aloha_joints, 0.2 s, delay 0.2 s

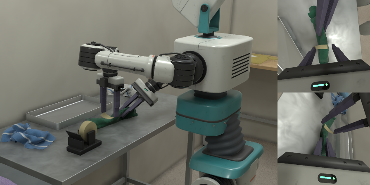R joints 83 42 -110 122 -151 33 8, 460 2 857, 45 62 -64, 81 1 59, 14. L joints 95 23 -100 91 -85 82 -33, 472 74 879, 0 0 -100, -98 18 0, 72. Torso joints 334. Base. Camera -536 1354 1446, 53 -80 -28, -82 -57 3
[1.657, 0.395, -1.750, 1.594, -1.490, 1.423, -0.570, 0.56, 1.447, 0.741, -1.922, 2.121, -2.643, 0.578, 0.142, 0.11, 0.334, 0.000, 0.000, 0.000]

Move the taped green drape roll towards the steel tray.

[1.642, 0.405, -1.760, 1.605, -1.507, 1.407, -0.567, 0.56, 1.446, 0.742, -1.922, 2.121, -2.645, 0.578, 0.143, 0.08, 0.334, 0.000, 0.000, 0.000]
